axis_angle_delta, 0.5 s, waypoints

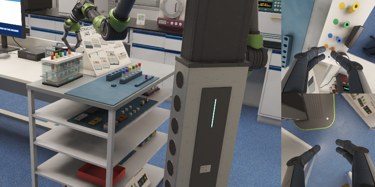R 151 -223 713, 0 0 -100, 100 0 0, 39, tips 0 -29 145, 12 28 147, -12 28 147. L 662 409 1039, 0 1 -100, 44 90 1, 12, tips 0 15 145, 12 -14 146, -12 -14 146. Base. Camera -1176 649 1435, 89 -32 -33, -31 -95 7

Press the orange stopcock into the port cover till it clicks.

right position: 0.0 0.0 0.0; rotation: 0.56 -0.83 -0.01 0.4; gripper: 4.0; thumb: 0.0 0.0 0.0; index: 0.0 0.1 -0.1; middle: 0.0 0.1 -0.1
left position: -0.2 0.2 -0.3; rotation: -0.03 0.01 -1.00 8.8; gripper: 1.5; thumb: 0.0 0.3 0.2; index: 0.0 0.0 0.1; middle: 0.0 0.0 0.0
base: 0.0 0.1 0.0
